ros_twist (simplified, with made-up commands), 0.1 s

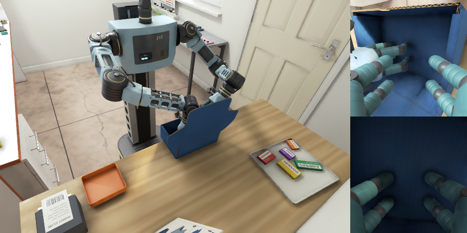R 491 -17 797, 0 0 -100, -9 100 0, 38, tips 18 -26 130, 19 28 131, -19 28 131, -19 -28 131. L 478 93 894, -3 -61 -79, 4 79 -61, 44, tips 19 33 132, 19 -28 131, -19 -28 131, -19 32 132. Base. Camera 982 -432 1513, -62 43 -66, 53 85 5

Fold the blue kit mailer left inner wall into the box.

right_twist: {linear: {x: 0.000, y: 0.000, z: 0.000}, angular: {x: 0.00, y: 0.00, z: 0.00}}
right_gripper: {position: 0.034}
right_thumb: {thumb_x: 0.000, thumb_y: 0.000, thumb_z: 0.000}
right_index: {index_x: 0.000, index_y: 0.000, index_z: 0.000}
right_middle: {middle_x: 0.000, middle_y: 0.000, middle_z: 0.000}
right_ring: {ring_x: 0.000, ring_y: 0.000, ring_z: 0.000}
left_twist: {linear: {x: -0.081, y: 0.150, z: 0.059}, angular: {x: 0.41, y: -0.03, z: -0.03}}
left_gripper: {position: 0.045}
left_thumb: {thumb_x: -0.001, thumb_y: -0.035, thumb_z: -0.004}
left_index: {index_x: 0.000, index_y: 0.000, index_z: 0.000}
left_middle: {middle_x: 0.000, middle_y: 0.000, middle_z: 0.000}
left_ring: {ring_x: 0.000, ring_y: -0.030, ring_z: -0.004}
cmd_vel: {linear: {x: 0.000, y: 0.000}, angular: {z: 0.00}}
